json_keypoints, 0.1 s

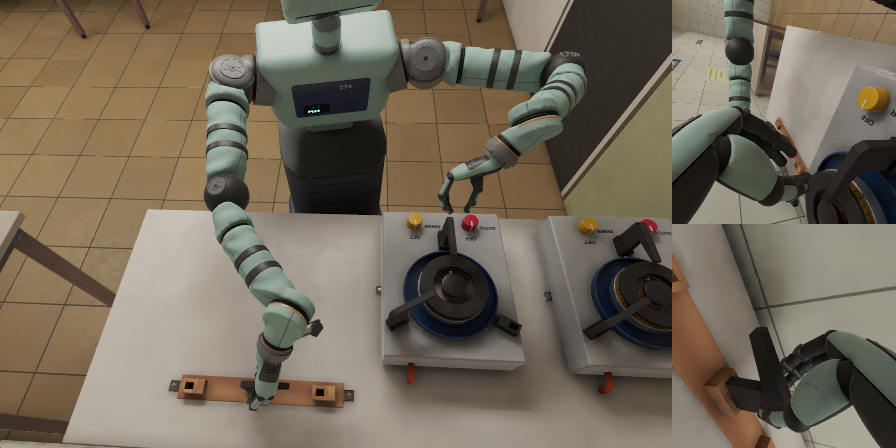R 755 -224 863, -9 -48 -87, 98 -17 -1, 26, tips 12 20 104, 18 59 106, 4 59 105. L 500 215 1027, 49 -12 -86, 17 98 -4, 21, tips 12 -22 105, 18 -56 106, 3 -56 105. Base. Camera 897 -55 1673, -52 3 -85, 12 99 -4
{"right": {"points": [765.9, -166.6, 967.4, 732.0, -220.1, 862.9, 777.5, -228.1, 862.4], "thumb": [12.4, 20.2, 104.4], "index": [18.2, 58.7, 105.6], "middle": [3.8, 59.2, 105.0]}, "left": {"points": [441.1, 229.3, 1130.3, 503.8, 235.1, 1026.1, 496.6, 194.4, 1027.7], "thumb": [12.3, -22.1, 104.6], "index": [17.9, -55.9, 105.7], "middle": [3.3, -56.2, 105.0]}, "base": [0.0, 0.0, 0.000]}

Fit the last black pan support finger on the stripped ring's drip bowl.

{"right": {"points": [765.4, -166.3, 956.6, 731.2, -219.7, 852.0, 777.5, -227.8, 851.6], "thumb": [12.2, 19.9, 104.4], "index": [18.2, 58.9, 105.5], "middle": [3.8, 59.4, 104.9]}, "left": {"points": [441.1, 229.4, 1130.4, 503.8, 235.1, 1026.2, 496.6, 194.6, 1027.8], "thumb": [12.4, -22.1, 104.6], "index": [18.0, -56.0, 105.7], "middle": [3.3, -56.3, 104.9]}, "base": [0.0, -0.1, 0.000]}
